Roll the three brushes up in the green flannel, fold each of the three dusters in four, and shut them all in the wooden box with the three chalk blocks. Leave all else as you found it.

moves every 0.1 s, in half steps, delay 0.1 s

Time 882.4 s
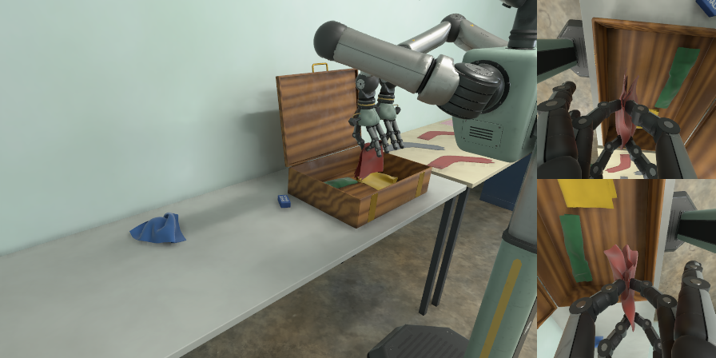C525 R610607580494599491565497424001t500490643i523587642m500509646r477587641e678507616 L593607565509599504436503577000t500506643i523422645m500488646r477423646e548515505

B500468500
B500472499
B500477499
B500482500
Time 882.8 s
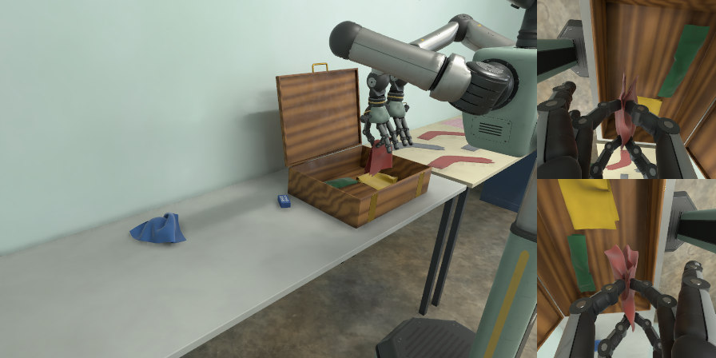C525 R620607588494599491564497424001t500490643i523587642m500509646r477587641e688507624 L603607574509599504436503577000t500506643i523422645m500488646r477423646e557515513

B500487500
B500492500
hold
hold
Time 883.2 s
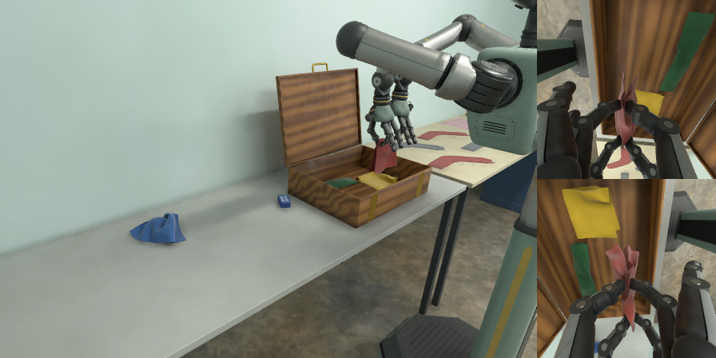C525 R624607592494599491565497424001t500490643i523587642m500509646r477587641e691507626 L607607577509599504436503577000t500506643i523422645m500488646r477423646e560515515

hold
hold
hold
hold
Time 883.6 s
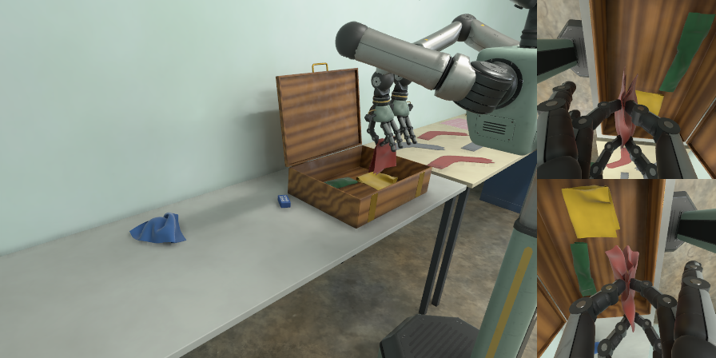C525 R623607591494599491565497424001t500490643i523587642m500509646r477587641e691507626 L606607576510599505436503577000t500506643i523422645m500488646r477423646e560515515

hold
hold
hold
hold
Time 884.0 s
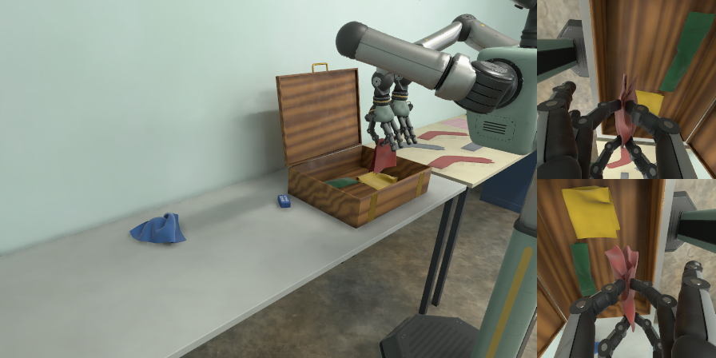C525 R624607591494599491565497424001t500490643i523587642m500509646r477587641e691507626 L606607577510599505436503577000t500506643i523422645m500488646r477423646e560515515

hold
R502524496492500494500 L502524496492500494500
R502548492484500488500 L502548492484500486500
R502558492482500484500 L502558492482502482500
R502556492482502484500 L502556492482502484500
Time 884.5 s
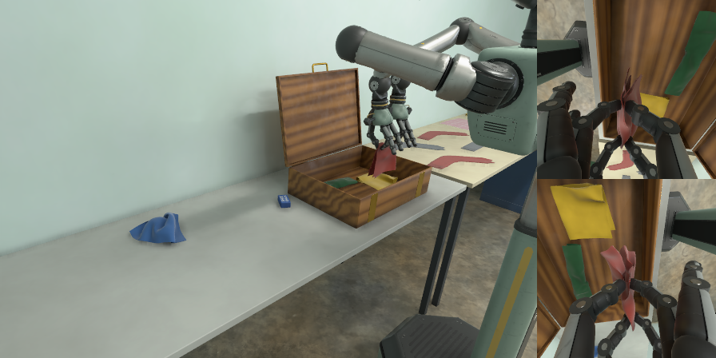C525 R624614590500599483564487424001t500490643i523587642m500509646r477587641e687514627 L607614575516599497436513576000t500505643i523422645m500488646r477423646e560521518

R504554490482502486500 L504552490484500486500
R506550488484500486500 L506548490484500486500
R508546490486500486500 L508546490486500486500
R508546490486500488500m500464476 L508546492486500488500
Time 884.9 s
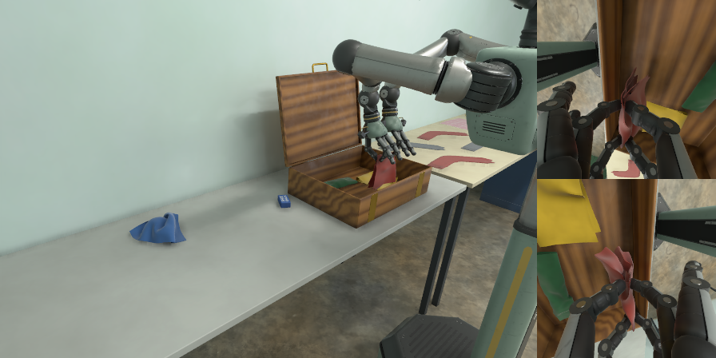C525 R625626588511595471561470427001t500490643i523587642m500509647r477587641e681524627 L607625574527595484439530574000t500505643i523422645m500488646r477423646e561530523

R508546492484500488500 L508546492484500488500
R506542494486500488500 L508542492486500488500
R504524496492500494500 L506526494492500492500
R504506496
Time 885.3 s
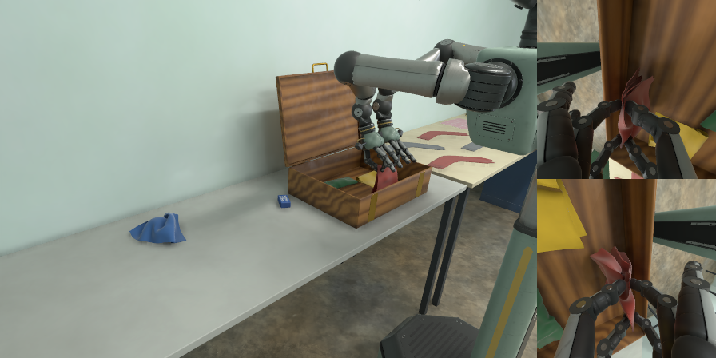C525 R626635587519590461558457430001t500491643i523587642m500509647r477587641e677531626 L609635572535590474442543570000t500505643i523422645m500488646r477423646e563536527

hold
hold
hold
hold
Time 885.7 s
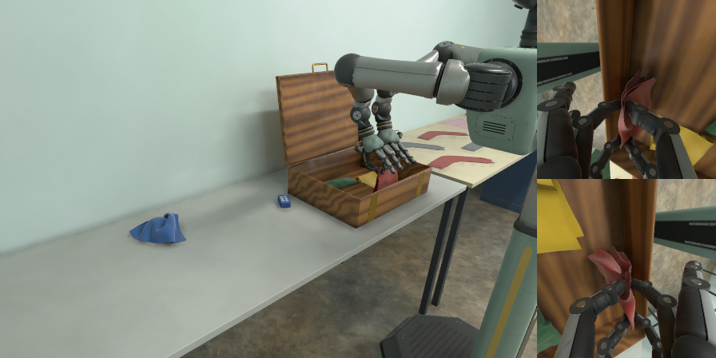C525 R626635586519590461558457431001t500491643i523587642m500509647r477587641e677531626 L609635572536590474443543570000t500505643i523422645m500488646r477423646e563537527

R500500502 L500500502
R500500502
L502498500
hold
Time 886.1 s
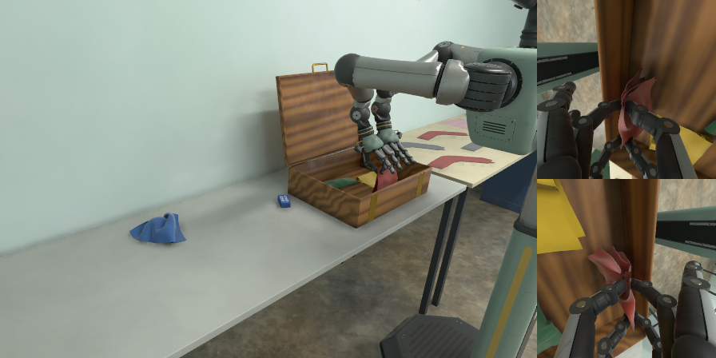C525 R626636587519590461558457431001t500491643i523587642m500509647r477587641e677531626 L608635572536590474443543570000t500505643i523422645m500488646r477423646e563537527

hold
hold
hold
hold
